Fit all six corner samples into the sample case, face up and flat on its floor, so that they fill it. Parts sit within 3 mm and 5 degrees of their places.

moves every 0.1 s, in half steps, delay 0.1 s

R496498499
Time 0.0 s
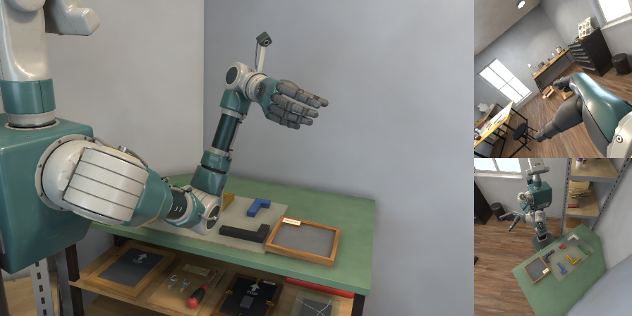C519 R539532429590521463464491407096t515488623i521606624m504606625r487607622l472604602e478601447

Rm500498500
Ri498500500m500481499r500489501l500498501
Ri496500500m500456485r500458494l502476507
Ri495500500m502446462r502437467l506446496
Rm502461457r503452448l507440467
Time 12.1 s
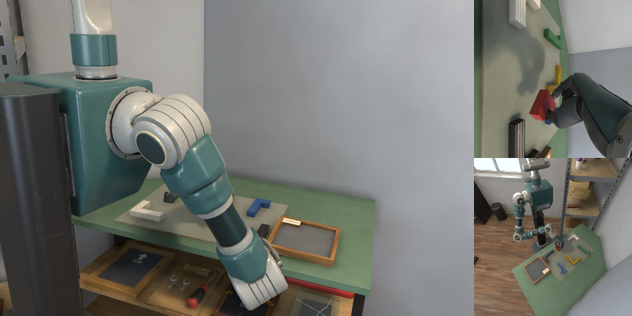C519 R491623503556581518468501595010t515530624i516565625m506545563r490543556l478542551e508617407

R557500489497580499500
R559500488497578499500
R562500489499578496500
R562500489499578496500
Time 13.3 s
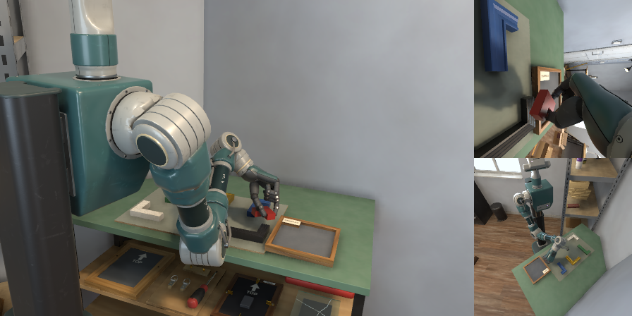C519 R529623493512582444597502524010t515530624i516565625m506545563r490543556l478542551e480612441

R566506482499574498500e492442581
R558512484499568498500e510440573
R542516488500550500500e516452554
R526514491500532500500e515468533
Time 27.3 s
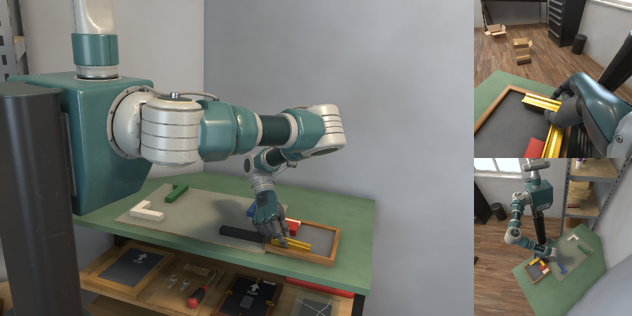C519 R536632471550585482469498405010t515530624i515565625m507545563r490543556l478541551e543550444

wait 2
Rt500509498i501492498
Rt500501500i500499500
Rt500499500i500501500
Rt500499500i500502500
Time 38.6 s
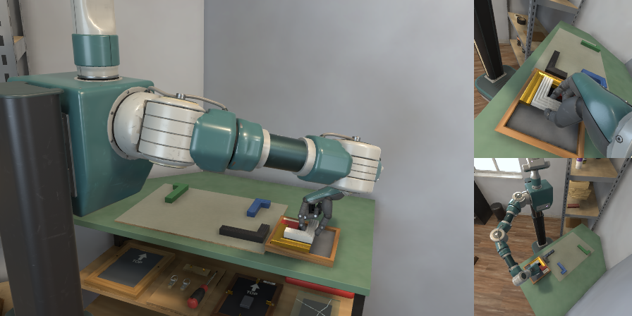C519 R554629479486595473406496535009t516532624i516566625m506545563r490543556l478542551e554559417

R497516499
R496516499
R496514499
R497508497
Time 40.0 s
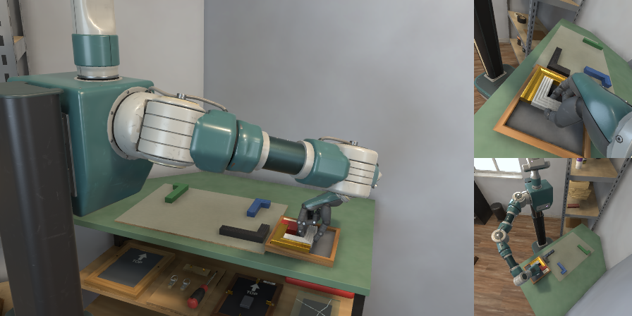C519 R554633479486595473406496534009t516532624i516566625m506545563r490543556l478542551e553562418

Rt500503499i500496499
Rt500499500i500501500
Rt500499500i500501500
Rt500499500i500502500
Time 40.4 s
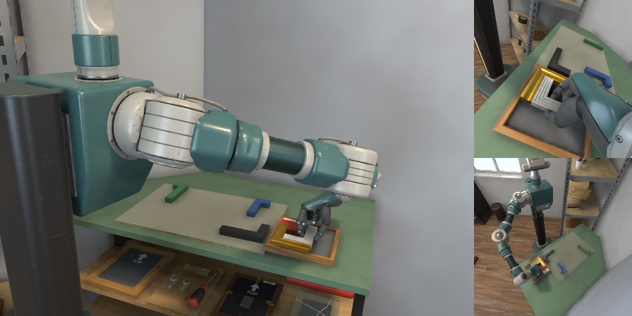C519 R554634479486595473406496534012t515529624i516568625m506545563r490543556l478542551e553562418

Rt500498500i500502500
Rt500497500i500503500
Rt500496500i500502500m500500501r500499501l500500501
Rt500495500i500500501m500499505r500498504
Ri500499500m500500506r500499503l501498505
Rm500500506r500499506l500499503
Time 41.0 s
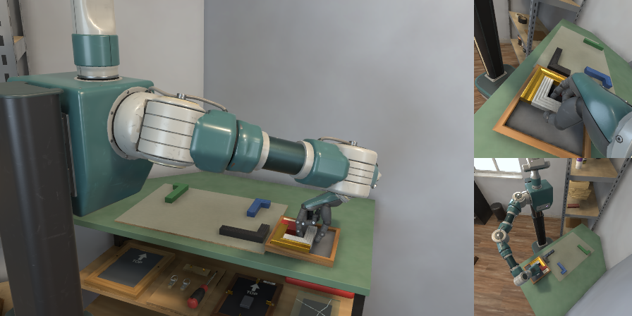C519 R554634479486595473406496534018t515524624i515571626m506544566r490542558l478541552e553562418

Ri500500499m500499506l501497504
Rl501498503
Rm500500503r500500502
Rr500500502
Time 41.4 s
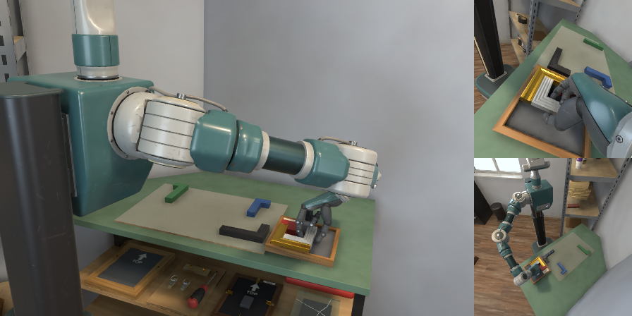C519 R554634479486595473406496534019t515523624i516571625m506543573r490541564l479538558e553562418

R496496499t500498500i500501500m500500501r500500502l500501501
R496490499m500500501
R497480499l500501501
R497466499
R494456502502500499500
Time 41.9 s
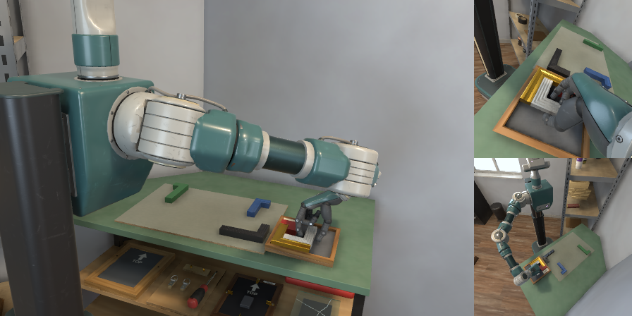C519 R554631479486595473406496534021t515521624i516572625m506543574r490541566l479539559e553560417

R483454512508500497500e509476489
R469462526514500493500
R447476548526500489500
R428490567537500485500
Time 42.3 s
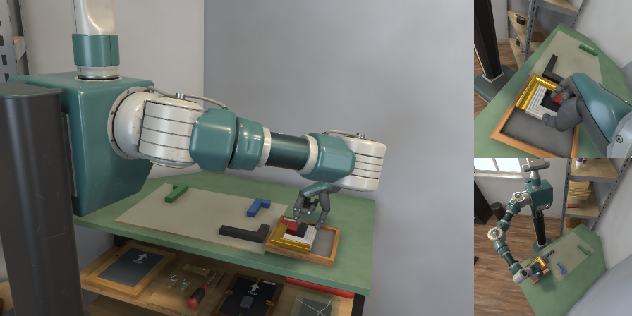C519 R548623485490598483406497534021t515521624i516572625m506543574r490541566l479539559e555556413

R418498577542500481500e502502487
R415500580544500481500e500504494
R411506581546500480500e497512503
R411516581547500482500e493520511
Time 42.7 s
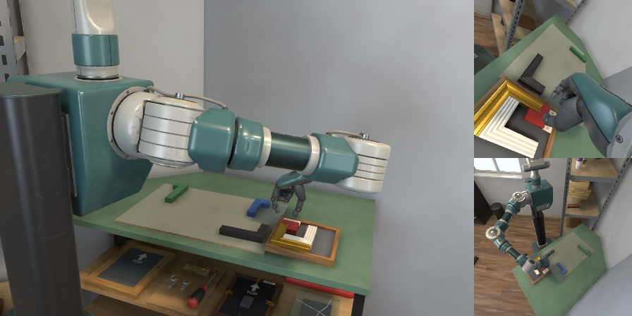C519 R534623499501600509405499533021t515521624i516572625m506543574r490541566l479539559e555557412

R415526580547500482500e490526520
R423534573543502483500e488530525
R440530554533500486500
R459520535522500490500
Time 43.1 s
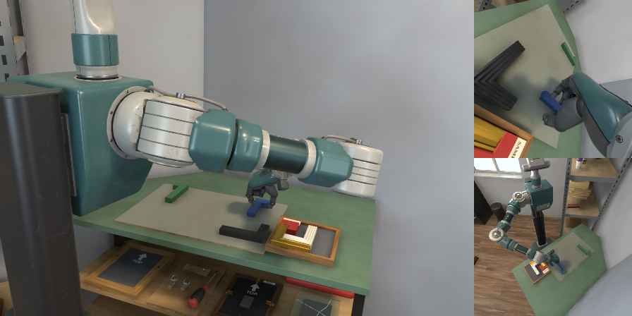C519 R519628516513592538406500533021t515521624i516572625m506543574r490541566l479539559e553562417

R478510516
R491504505
R498500501502500499500
R497500499
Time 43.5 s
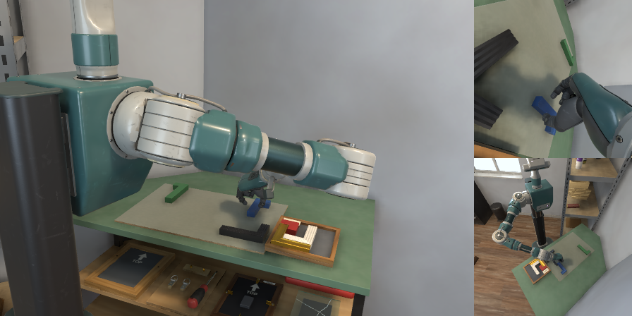C519 R515630520515589544405500533021t515521624i516572625m506543574r490541566l479539559e552563418

hold
hold
R497508499
R497516497499500498500
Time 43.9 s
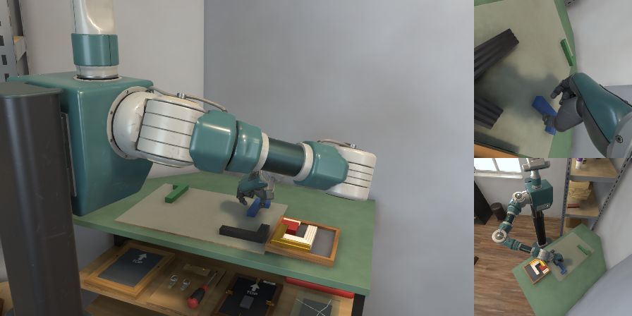C519 R515630519516588544405500533021t515521624i516572625m506543574r490541566l479539559e552563417

R495522498
R495520498t500502500
R495516498t500504500i499497500
R497510499t500504500
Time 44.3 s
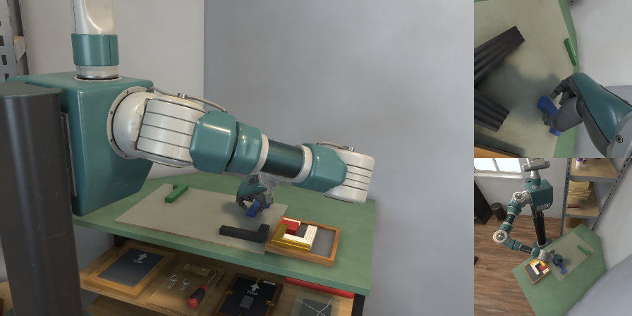C519 R515634519516588544405501533020t515522624i516572625m506543574r490541566l479539559e552565418

Rt500504500i500497500
Rt500503500i500497500
Rt500503500i500497500
R497500499t500503500i500497500
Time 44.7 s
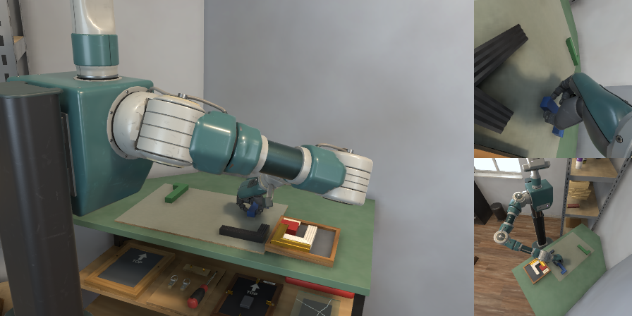C519 R515635519516588544405501533012t515528624i515567625m506543574r490541566l479539559e552566418

Rt500503500i500497500
Rt500503500i500496500
Rt500503499i500496499
Rt501512497i502488497m500500497r500500498l500500498
R497498499t502520493i503481493r500500497
R497490499t502521493i503480493m500500497r500500497l501500497
R496480499t502521493i503479493m500500497r500500497
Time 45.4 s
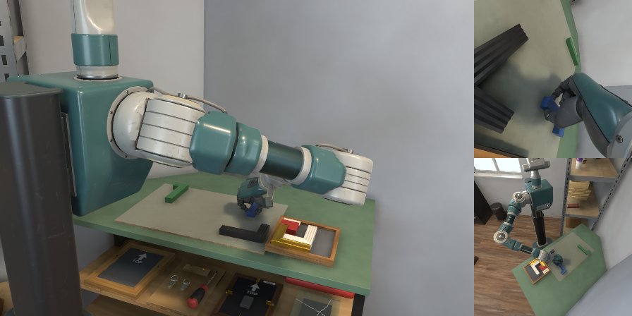C519 R515635519516588544405501533009t515531624i515565625m506544571r490541563l479539557e552566418

R496466501m500500497r500500497l501501498
R498454501500502500500m500500497r500500497l501501498
R501450497500514500500m500500497r500500497l500500498e512464492
R506456494499528498500m500500497l500500498e513464487
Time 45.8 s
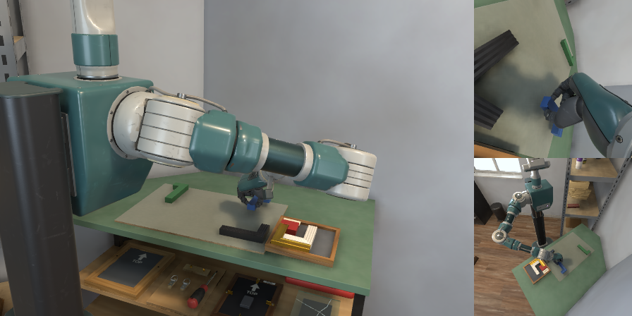C519 R516627519518589543407501536009t515530624i515565625m506544567r490541559l479540554e553561417

R511470490499542498500m500500497r500501497l500500498e509486476
R514486487499554498500e502522468
R520496485500566500500m500501498l500501499e495542468
R523500486501574497500e490550478
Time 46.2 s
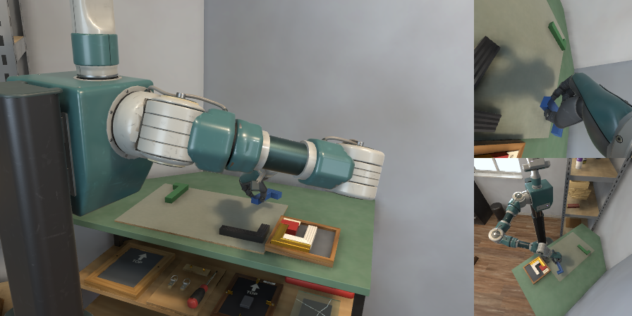C519 R520623516532588534425502567009t515530624i515565625m506544564r490542557l479540552e554563411

R527498487501576497500r499501499l500501499
R526498489501578497500
R528498488499578498500
R528500488499578498500
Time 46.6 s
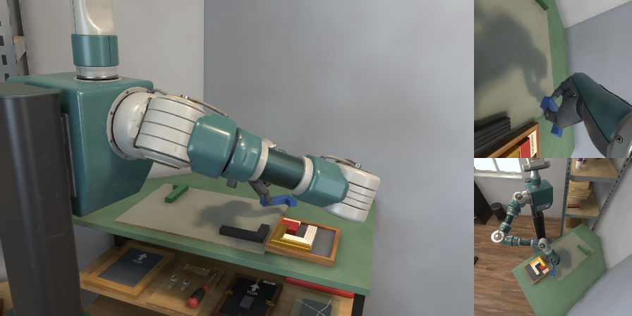C519 R526623513546588513470502596009t515530624i515565625m506545563r490542556l478541551e551572411

R530500488499578496500
R530502488499578496500
R530500488499578496500e473522551
R530500488497578499500e474516553
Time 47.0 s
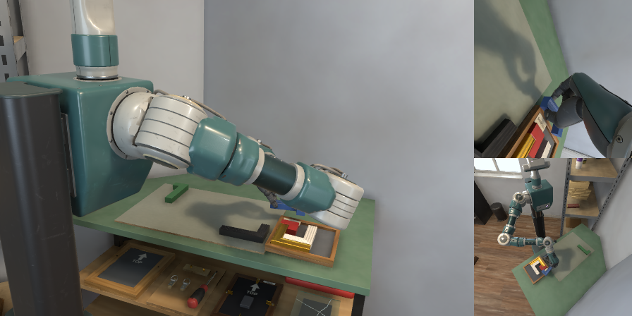C519 R533623510546588487524501597009t515530624i515565625m506545563r490542556l478541551e546578419

R532500487497578499500e475506557
R531500485496578499500e474504555
R533500485495578498500e472506554
R533500486495578498500e469508551
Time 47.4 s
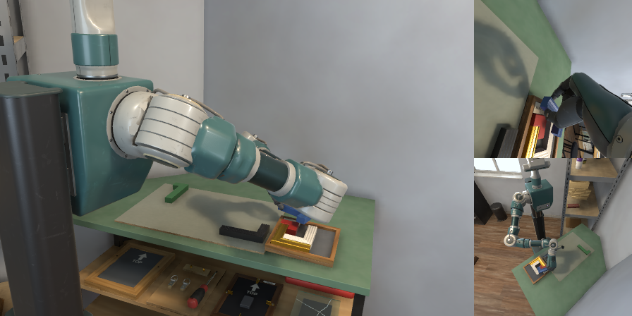C519 R540623506532588464571502570009t515530624i515565625m506545563r490542556l478541551e541579430

R535500486497576499500e470506548
R533498485498576501500e488472551
R532500483498576501500e508428554
R537496483497578499500e511406556
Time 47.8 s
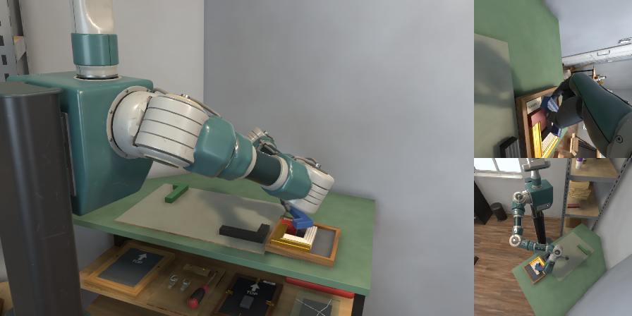C519 R546623503509587452597503524009t515530624i515565625m506545563r490542556l478541551e539574439

R536496481497576499500e500422551
R534500482498572501500e491448541
R525506485500558500500e488472532
R518506490500540500500e486488522
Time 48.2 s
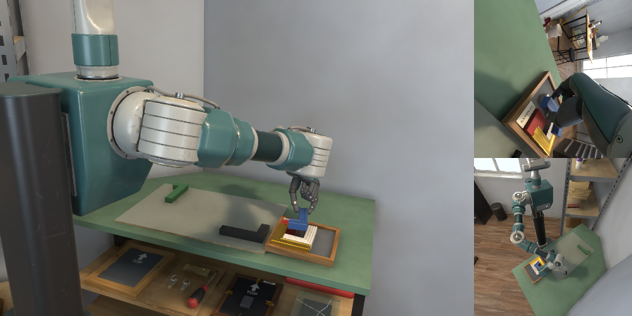C519 R553624500485587452597503474009t515530624i515565625m506545563r490542556l478541551e538562447

R506506494500520500500
R499502498500508500500
hold
R497498499
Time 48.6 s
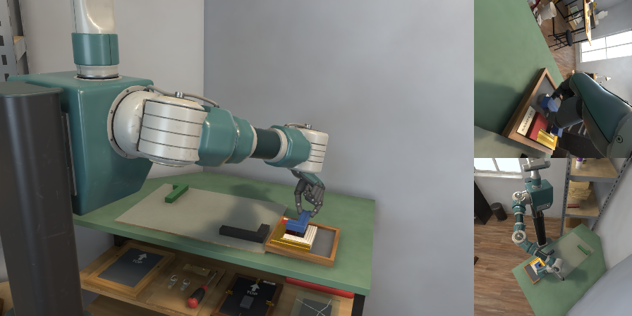C519 R554625499480587454594503465009t515530624i515565625m506545563r490542556l478541551e537562449

hold
R497504499
R496514501498498501500
R496516501
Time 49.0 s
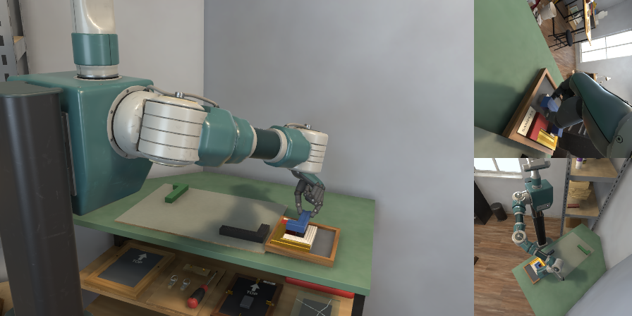C519 R554626499480586454594503465009t515530624i515565625m506545563r490542556l478541551e536563449

R496512501
R497508499
R497510499
R497512499
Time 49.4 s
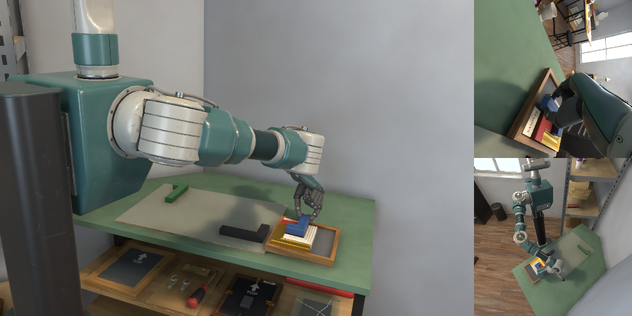C519 R554629500480586453594503466009t515530624i515565625m506545563r490542556l478541551e535564450

R496516499
R496516499
R497512499
R497506499
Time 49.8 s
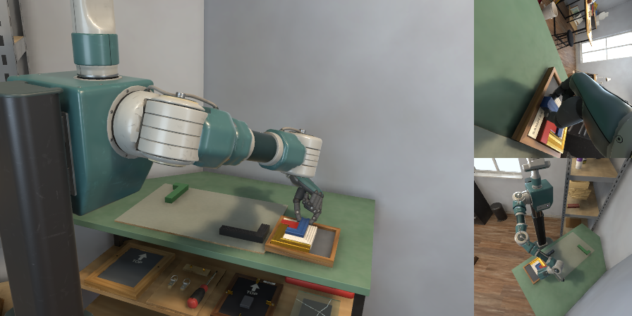C519 R554632500480586453594503466009t515530624i515565625m506545563r490542556l478541551e534566450

R496502501
hold
hold
R496500499
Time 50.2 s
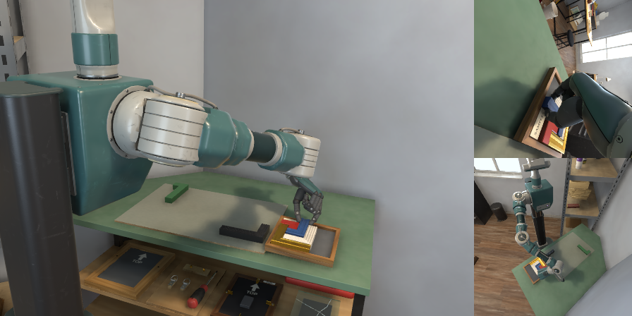C519 R554632500480586453594503466009t514531624i515565625m506545563r490542556l478541551e534566451

hold
Rt503519494i503481494r500501500
Rt501509498i501491498
Rt500499500i500500499r500499500
Ri500501500r500499500
Rt500498500i500501500
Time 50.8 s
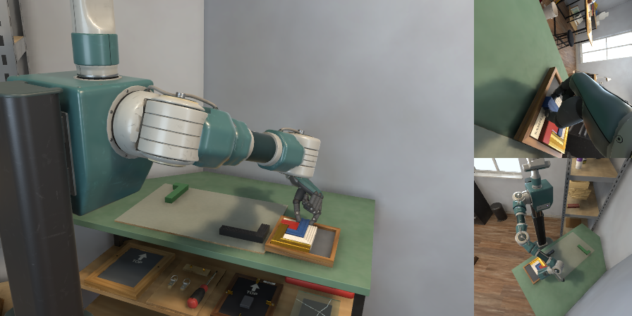C519 R554632500480586453594503466011t514530624i515567625m506545563r490542556l478541551e533566451

Rt500497500i500501500
Rt501495500i501502500
Rt501495500i500503500
Rt501496500i500501500
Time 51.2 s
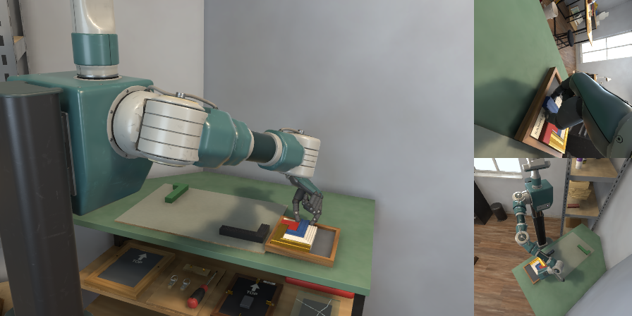C519 R554632500480586453594503466015t514527624i515569625m506545563r490542556l478541551e533566451

Rt501497501
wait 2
R497490499t502495500i500501500m500499503r500499502l500499501
R497480499t502494500i500502500m500500506r500499504l500499503
R497464499t501497500m500500506
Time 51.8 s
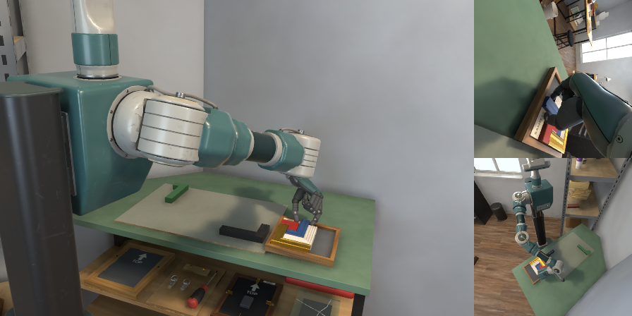C519 R554631500480586453594503466020t515522624i515570625m506544565r490541557l478541552e534565450

R493454498500496500500m500500506r500499506l501499506e516468497
R482458496500484500500t500501500m500499505l501499504e521460495
R465470491498470501500m500500502r500500504l500500503e523460488
R442486486496450499500m500500502r500500502l500500502e523458481
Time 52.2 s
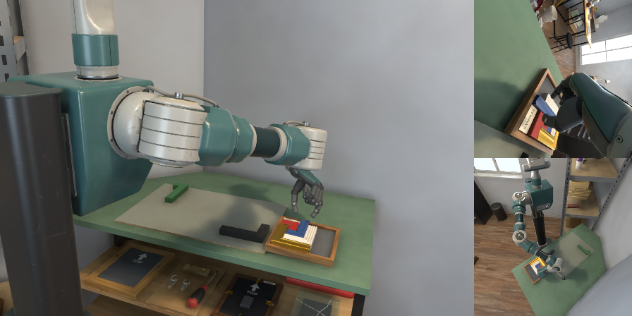C519 R552624500484586452596503473022t516520624i515572625m506543573r490540564l479539557e539558448

R426494481496434499500r500500502e521444488
R418500475494424500500e519450487
R416500472494422500500
R414500472495422498500
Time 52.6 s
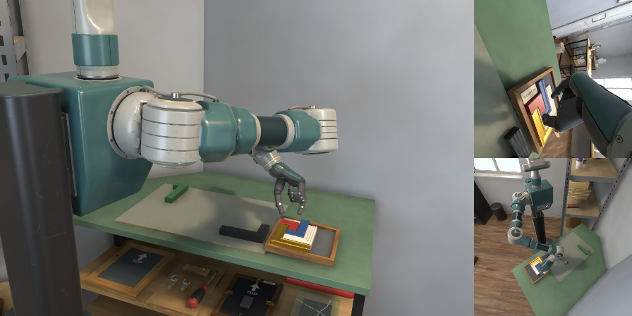C519 R539623495509584447598502520022t516521624i515572625m507543574r490540566l478539559e543549445

R414500472497424497500
R415506474497422497500e499486503
R416514472497422497500e498486505
R418524471497424497500
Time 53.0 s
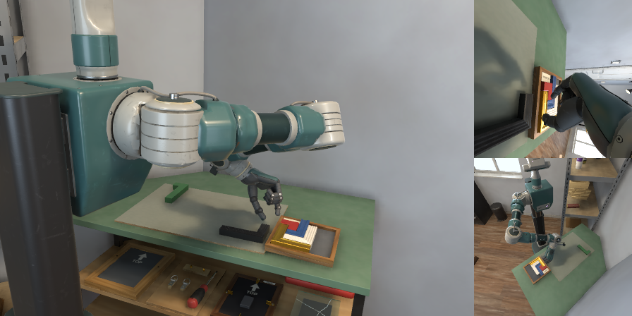C519 R523624490539582458573500568022t516521624i515572625m507543574r490540566l478539559e543546445

R425532473497430497500
R444528479499448496500
R463520485499466498500
R480510492500484500500
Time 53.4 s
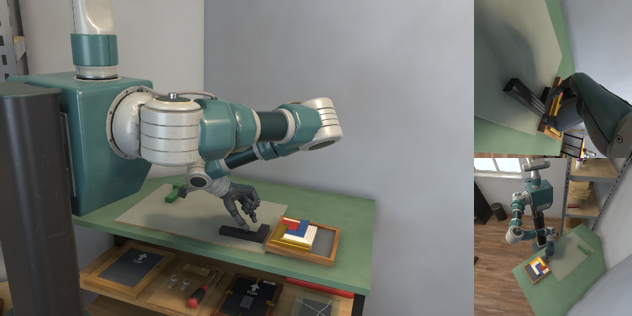C519 R510629486556580479535500594022t516521624i515572625m507543574r490540566l478539559e542548447

hold
R498500501500500500500
R498500501
hold
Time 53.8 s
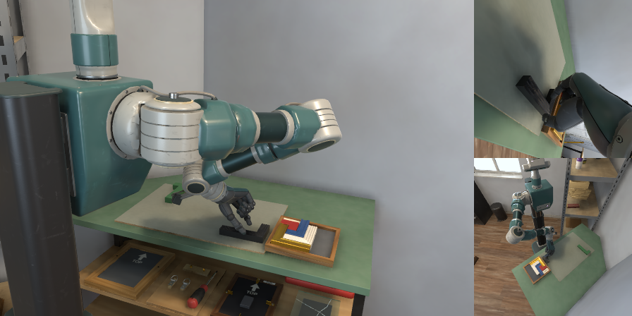C519 R509630485556580480533501594022t516521624i515572625m507543574r490540566l478539559e541548447

hold
R497506499e497500503
R496514499e494506506
R496520501e493514504
R496520499t500502500i500498500e495512504
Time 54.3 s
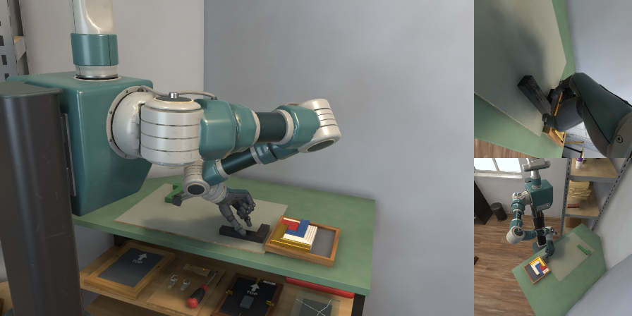C519 R509632485556580480533501594022t516521624i515572625m507543574r490540566l478539559e541549448

R497516499t500504500i500495500
R497512499
Rt499504500i500495500
Rt499503500i500495500
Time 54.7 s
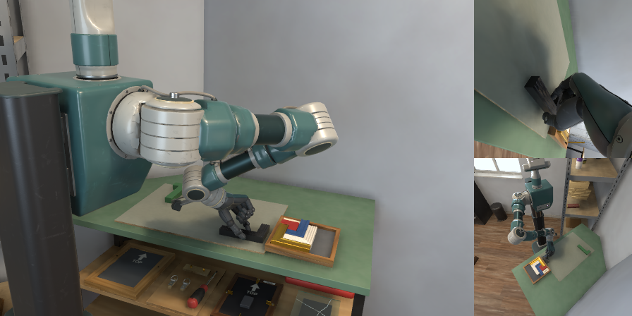C519 R509635485556580480533501594016t516524624i515568625m507543574r490540566l478539559e540551448

Rt500503500i500495500
Rt500504500i500495500
Rt500501500i500498499
Rt500506499i501492498m500500499r500500499
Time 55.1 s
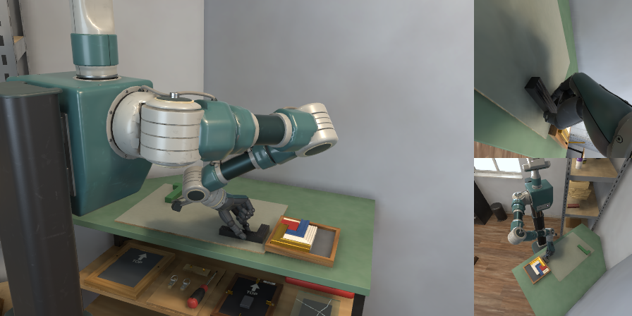C519 R509635485556581480533501594012t515527624i515564626m507543574r490540566l478539559e540551448

Rt501512497i502487496m500500497r500500497l501500497
Rt501516495i502484495
Ri502486495m500500497r500500497
R497492499t502517495i503484495m500500497r500500497l501500498
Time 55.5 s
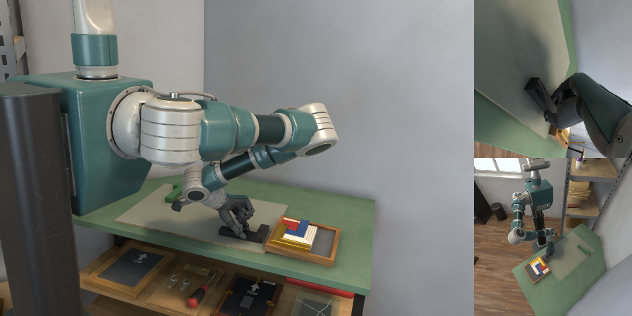C519 R509635485556581480533501594010t515528624i515563625m507544571r490540563l479539556e540551448

R497482499m500500497l500500498
R498464501m500500497r500500497l500500498
R502454499500498500500t501516496m500500497l500500498
R516450499502488499500m500500497r500501497l500501498
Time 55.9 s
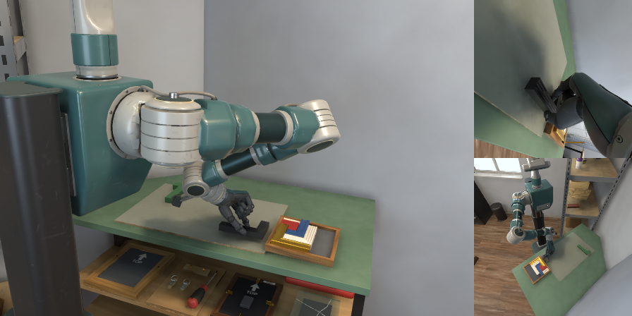C519 R510628485556581481532500595010t515528624i516563625m507544566r490540559l479540553e542547447

R534458495502472499500
R563472491500452500500m500500497r500501498l500501498e562456390
R583486489500436500500e577478328
R595496487502428499500e571494286
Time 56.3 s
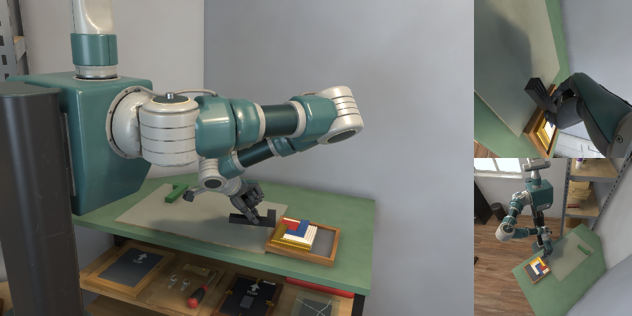C519 R521623485559580498503500600010t515528624i516563626m507544563r490541557l478541551e553539426

R597498486504426501500t502516496m500501499r499501499l500501499e543504278
R597498486503426501500e513504297
R594498489503426501500e494496339
R573498492504442501500r500502499e489494400
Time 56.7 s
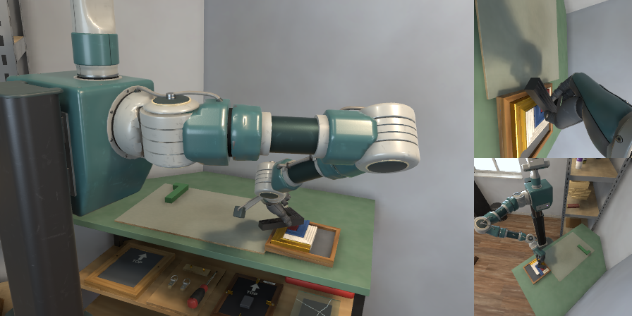C519 R540623484553580528454500589011t515528624i516563626m507545562r490542556l478542551e558539387

R547498496504464501500e493490454
R525498498503480501500e496490482
R519498500500484500500e499484496
R518498498500486500500e499484498
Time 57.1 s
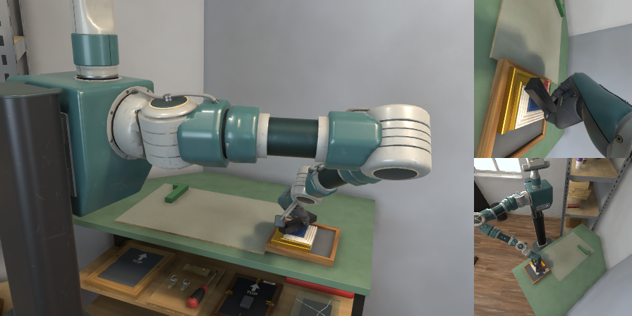C519 R548623484545580539437498577011t515528624i516563626m507545562r490543555l478542550e557536382

R520498497500486500500e499484504
R518500496500486500500
R519496500502486499500
R520492504504484501500
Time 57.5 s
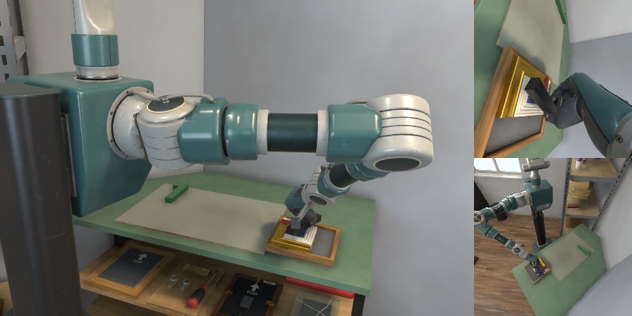C519 R552623483541580544429498571011t515528624i516563626m507545562r490543555l478542550e557533383

R521496499503484501500t503516495
R540506493498468501500e501518497
R568512489497448499500e504546499
R578516486496448499500e505552509
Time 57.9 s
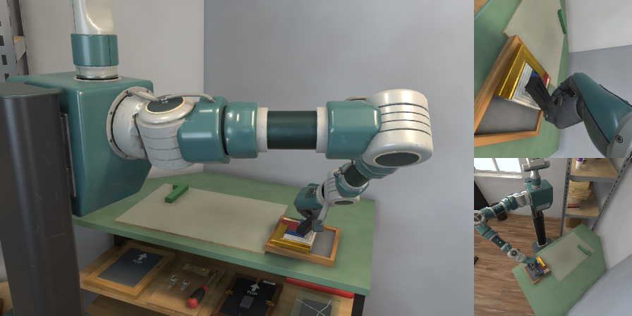C519 R560623484530580552415497553011t516528624i516563626m507545562r490543555l478542550e557535383

R558512491498460501500
R525506498500478500500
hold
R496498499
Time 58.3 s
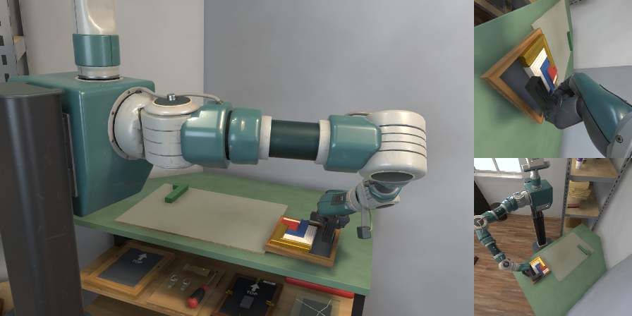C519 R568626483520580556407498536011t516528624i516563626m507545562r490543555l478542550e558540387

hold
hold
R497504499502498499500
R497512499506496498500
